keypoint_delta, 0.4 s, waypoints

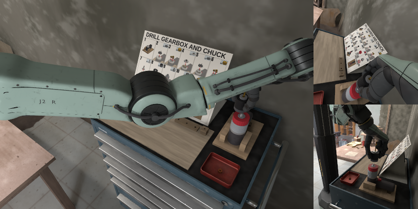R 253 506 554, -1 100 0, -23 0 97, 34, tips 20 30 148, 31 83 150, 8 83 149, -13 52 67. Base. Camera 711, -3 67 74, 100 5 0

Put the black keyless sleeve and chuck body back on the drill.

R507505497501499513504500484t502524493i499488497m500488496r500499500 B500500500
